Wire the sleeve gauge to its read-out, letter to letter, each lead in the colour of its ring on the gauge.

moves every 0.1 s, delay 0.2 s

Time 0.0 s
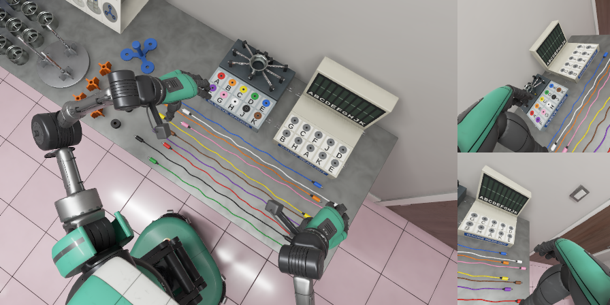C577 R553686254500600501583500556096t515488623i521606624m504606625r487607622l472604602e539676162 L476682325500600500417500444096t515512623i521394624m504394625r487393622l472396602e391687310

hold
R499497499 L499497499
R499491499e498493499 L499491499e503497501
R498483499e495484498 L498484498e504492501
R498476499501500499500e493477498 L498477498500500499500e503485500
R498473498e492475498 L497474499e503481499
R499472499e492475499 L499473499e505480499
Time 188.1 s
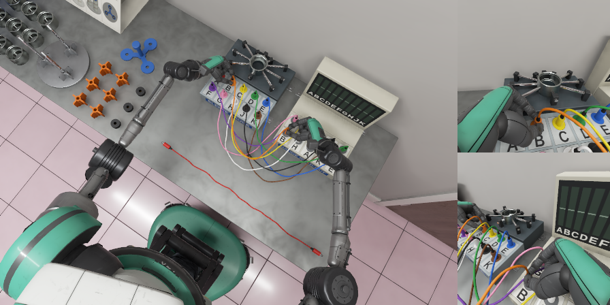C577 R553743327438576518527499596000t518537624i517553625m506545563r490542556l478542551e561688215 L503747375559577474457502410001t517464624i516442626m507455563r490457556l478458550e420708294

R498522496m500500502
R498522496
Rt496507498 Lt506473488
Ri500496499
Rl500499501
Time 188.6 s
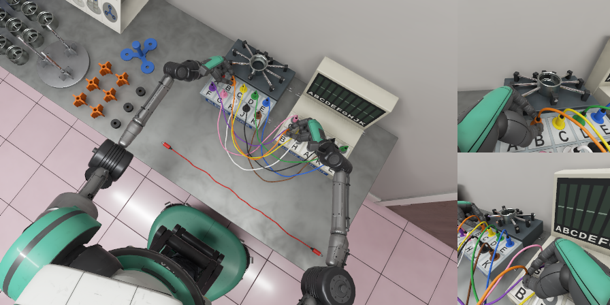C577 R554743327438576519527498596000t520536624i518552625m506545565r490542557l479542552e560690215 L503746375559577474458502410000t517464624i516441626m507455563r490457556l478458550e420708294

R501502501500500500500 L501501501
hold
R501503502i500495498 L501501501
hold
hold
Rt497506498i500497499m500500501r500500501 Lt504475489i505527487
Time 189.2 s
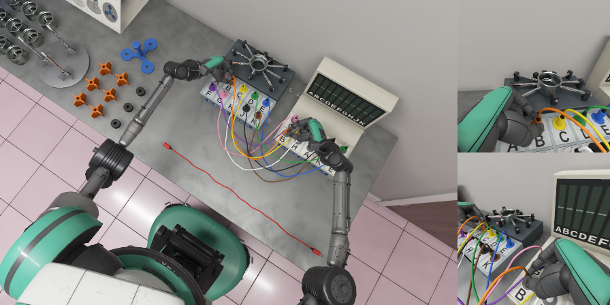C577 R554743327437575519527498596000t518535625i517552625m506545565r490542557l478541553e561690215 L503747375559577474457502410001t518464624i516442626m507455563r490457556l478458550e420708295

Ri500498499r500500502l501500501 Lt504478491i505524489
R501502501t497505499m500499502 L501499500t504480493i504522491
R501501501m500499502r500499502l500500502 L501498500t504482493i504520492
Rt498508498i501496499 Lt504482494i504519493
R500501500r500499500l501500500 Lt503487496i502514495
Rt498506498i500501500m500500502r500500501l501499501 Lt499495499i497507498
Rt498500499i499507501m500500505r500499503l501499503 Lt498500500i497500500
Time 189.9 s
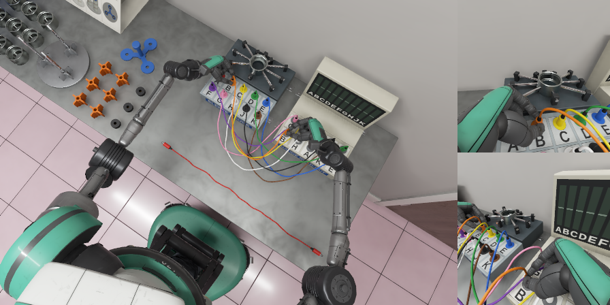C577 R554743328437576519527498596000t518534625i517551624m506543567r490541560l478541554e561690215 L503747375558577474457502410001t519465625i520442626m507455563r490457556l478458550e420708295

Rt497495500i498511501m500500506r500498504l500498503 Lt500501500i499499500
Ri498511501m500500503l500499503 Lt501501499i499498499
Rt497495500m500500503r500500502 Lt501502499i499498499
Rt497496500m500501503l500500502 Lt500504499i498495499m500500502r500501501l500501501
Ri500501500r500501501 Lt498504500i499496500r500501502l501503503
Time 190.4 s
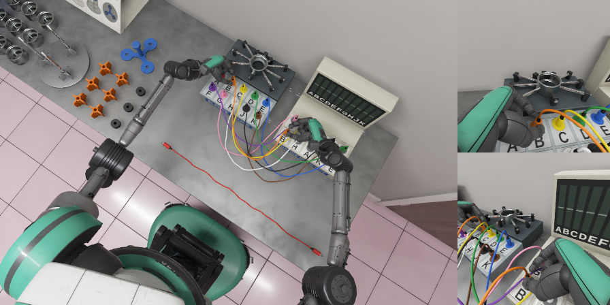C577 R554743327437576519527498596005t516532625i515561625m506543573r490539564l479539558e561690215 L504746375559577474457502410005t518467625i517440626m507455563r490457556l478458550e420708295

Rr500501502 Lt498502500m500501507r500501505l500501504
Rm499500501 Lt498500500m500503506r500501504l501501503
Rr500500501 Li500501500m500501507r500501506l501500506
Rt501500500 Lt499499500i500501500m499500505r500501505
Rt501501500m500500499 Lr500501505
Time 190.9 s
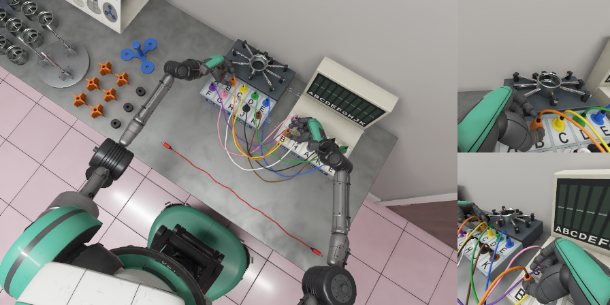C577 R554743328438576519527498596010t514528625i515564626m506544575r490540566l478539559e561690215 L504746375559577474457502410010t516471624i515435626m507457568r490458560l478460554e420708295

Lr500500502l500500502
Lm500500501r500500501
R501498499 L499498500m500500501r500500501
R505488497 L496489501
R509475494499500499500 L491478501501500501500
R513464487497501493500m500500499 L486468498504500507500
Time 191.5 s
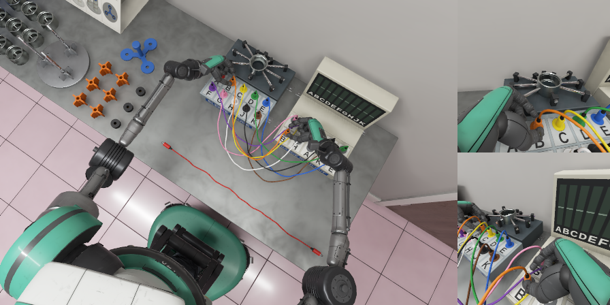C577 R554743327437576519527498596009t515529624i515564626m506544575r490540566l478539559e561690214 L504746375559577474457502410008t515470624i515436626m506457574r490460566l478461560e420708295

R513460478494502487500 L482463493507501513500
R513462469492503484500e525458470 L479462488509501516500
R512467463492503483500 L476466482509502516500
R511475459492503483500 L474472477509502516500
R510480456491503483500 L473477474509502517500
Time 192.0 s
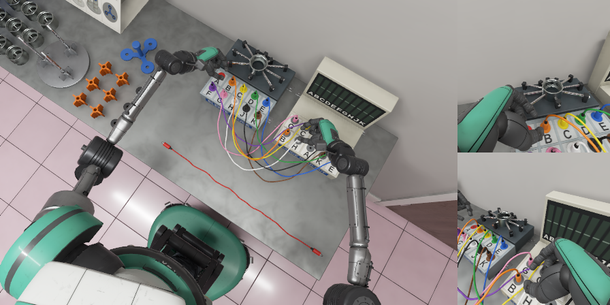C577 R561727319450586515530501596009t515529624i515564626m506544574r490540566l478539559e570676204 L496731374546587481457503410008t515470624i515436626m506457574r490460566l478461560e411707296

R508486453491502483500 L473482471509501517500
R507491452491502483500 L473487468509501517500
R506496451491503483500 L473493465508502517500
R506499451491503483500 L473497465508502517500
R505503451490502483500 L474501465508502517500
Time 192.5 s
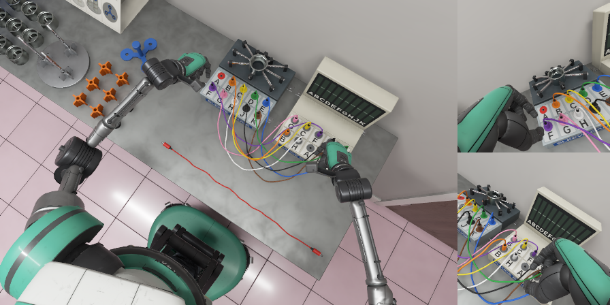C577 R568718293482598503536504593009t515529624i515563626m506544574r490540566l478539559e576663182 L480720359516599498453506412008t515470624i515436626m506457574r490460566l478461560e393706295

R504506451490502483500 L475504464508502517500
R504509451491503483500e497497473 L475508464508502517500
R503512452491503483500e496499475 L476512464509501517500
R502515453490503483500e496502478 L477515464509501518500
R501518453490503483500e496504479 L478518465509501518500
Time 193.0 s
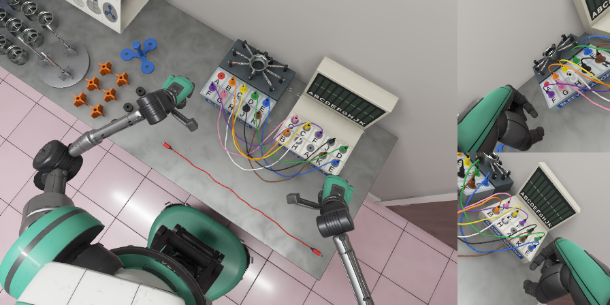C577 R571720268512599489543505590009t515529624i515563626m506544574r490540566l478539559e575662167 L466721341488598513450505414008t515470624i515436626m506457574r490460566l478461560e381704291

R501522454490503483500 L479523467508502517500
R501524456491503483500 L481527469508501517500
R500528458491503483500 L483530471508501517500
R499532460491503482500 L486534474509501517500
R498535467491503482500 L489536479509501517500
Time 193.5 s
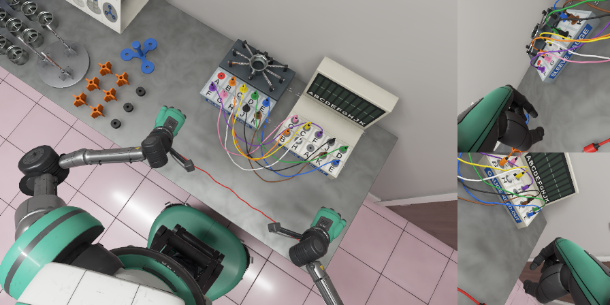C577 R573730244539588473550504587009t515529624i515563626m506544574r490540566l478539559e573665158 L454732325460587529447504416008t515470624i515436626m506457574r490460566l478461560e376704287

R498536475491503483500 L492536484509501517500
R498533484491503483500e505519535 L496532491508501517500
R497527491492503484500e504519540 L499526495508501516500
R497516496495502489500 L501515498505501510500
L501506499502501504500
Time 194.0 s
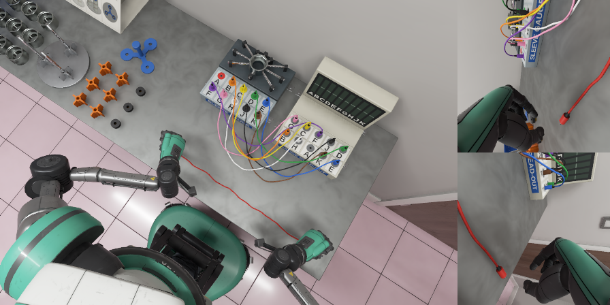C577 R573747230562567459555500583009t515529624i515563626m506544574r490540566l478539559e575674170 L448748317438566542444501417008t515470624i515436626m506457574r490460566l478461560e381711283

L500499500
hold
hold
hold
R500513501499499500500 L500512501
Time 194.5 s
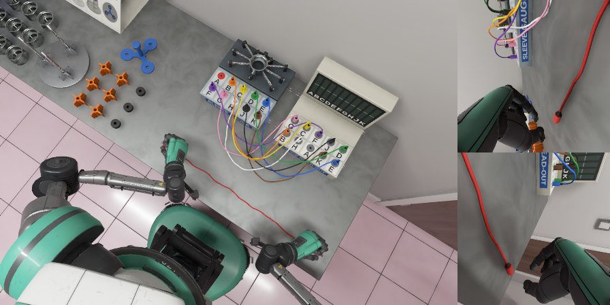C577 R573749229565562456556499583009t515529624i515563626m506544574r490540566l478539559e575675173 L448750316434561545443500418008t515470624i515436626m506457574r490460566l478461560e382712283

R500525501499498500500 L500523501
R500527501 L500526500e501503498
R500520500 L499520500
R499514500 L499513500
R500509500 L500509500
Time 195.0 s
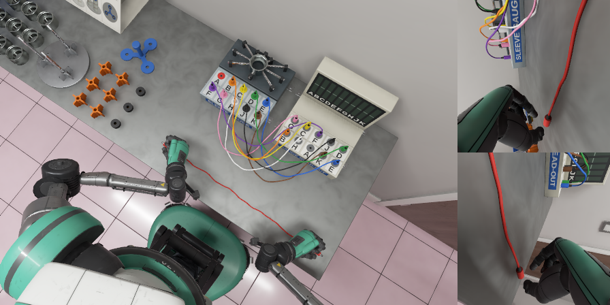C577 R573757230566561457555500584009t515529624i515563626m506544574r490540566l478539559e574679176 L449757317434561545443500418008t515470624i515436626m506457574r490460566l478461560e383714282

R500505500 L500505500
R500503500 L500503500
Rt500501500
hold
Rt501503500i501497500 Lt501498500i501504500
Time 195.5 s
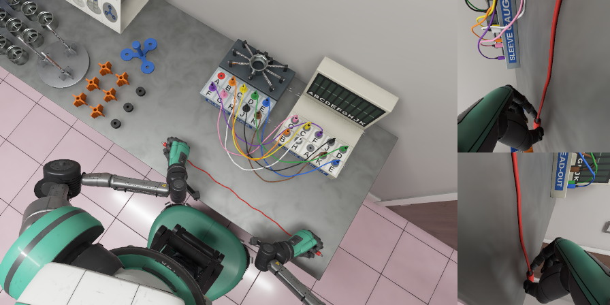C577 R573761230566561457555500584009t515529624i515563626m506544574r490540566l478539559e574681178 L448762317434561545443500418008t514470624i515436626m506457574r490460566l478461560e383714282

Rt501506500i501495500 Lt501496500i501506500
Ri501494500
Rt500505500i501493500 Lt500496500i501508499
Rt500505500i501492500 Lt500496500i501509499
Rt500502499i501495498 Lt500496500i501509499
Rt501506498i502491497m500500499r500500499l500501499 Lt501498499i501507498
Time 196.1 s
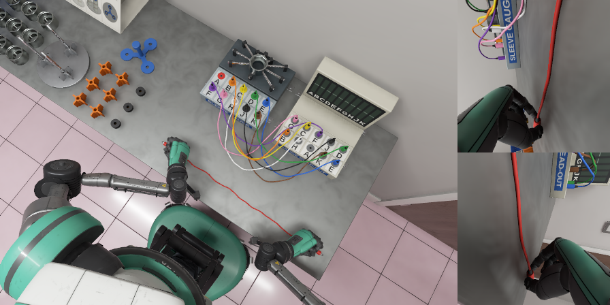C577 R573761230566561457555499584003t515535625i515561627m506544574r490540566l478539559e574681178 L449762317435561545443500418003t515466624i515439627m506457574r490460566l478461560e383714282

Rt501510496i502487495m500500497r500500497l501501498 Lt501493498i502510496m500500498r500500498l501500498
Rt502512496i503485495l501501497 Lt502489496i503514494m500500497r500500497
Rm500500497r500500497 Ll501500497
Rt501511497m500500497r500500497l501500498 Lt501488496i502514495m500500497r500500497
Rm500500497r500500497l500500498 Lt501489497m500500497r500500497l501500497
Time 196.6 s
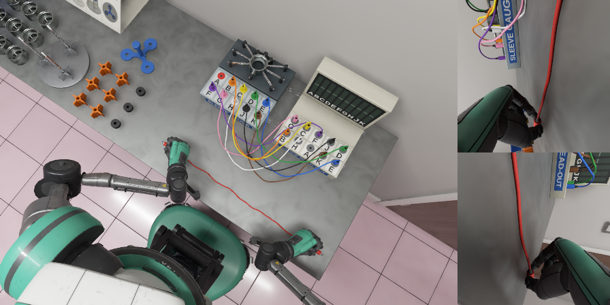C577 R573761230566561457555499584001t515536624i515560626m506544571r490540564l479540557e574681178 L448762317435561545443501418001t515465624i516441626m506456572r490460564l479461558e383714282

Ri502485495m500500497r500500497l500500498 Lm500500497r500500497
Lm500500497r500500497l500500498
Rm500500497r500500497l500501498 Lm500500497r500500497l500500498
R500499499500500501500 L500499499499500500500
R500486500501500504500 L500487500497500497500m500500497r500499498l500499498
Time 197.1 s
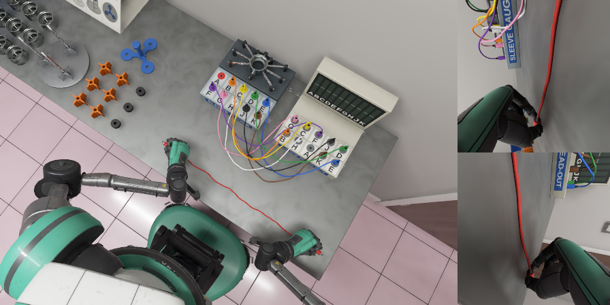C577 R573761230566561457555499584001t515536624i515560626m506544568r490540560l479540554e574681178 L448762317435561545443500418001t515465624i516441626m506456568r491460560l479461554e383714282

R501470502503499508500m500500497r500501498l500501498 L500471502495500493500
R501455507506498513500t501508498i502489497 L502455507493499488500t501492497i502510497m500500497r499499498
R501448512507497516500t501507498i502491497r499502499 L505448511491498484500t501493498i501508498m500499498r499499499l500499499
R502446520508497518500t501509497i502490497 L509446516491498483500t501492497i502509497m500499499r499498499
R503448526508497519500t501510496i502489496r499502500 L512448521490499483500t501490497i501511497l500499499e495482514
